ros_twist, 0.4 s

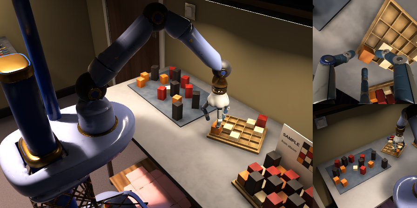R 514 -219 89, 1 -2 -100, 41 -91 2, 55, tips 0 -35 146, 31 17 146, -31 17 146. Base. Camera -239 -808 817, 49 67 -57, 80 -60 -2

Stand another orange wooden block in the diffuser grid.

twist: {linear: {x: -0.007, y: 0.199, z: 0.057}, angular: {x: -0.04, y: -0.01, z: -0.09}}
gripper: {position: 0.056}
thumb: {thumb_x: 0.000, thumb_y: 0.000, thumb_z: 0.000}
index: {index_x: 0.000, index_y: 0.000, index_z: 0.000}
middle: {middle_x: 0.000, middle_y: 0.000, middle_z: 0.000}
cmd_vel: {linear: {x: 0.000, y: 0.000}, angular: {z: 0.000}}
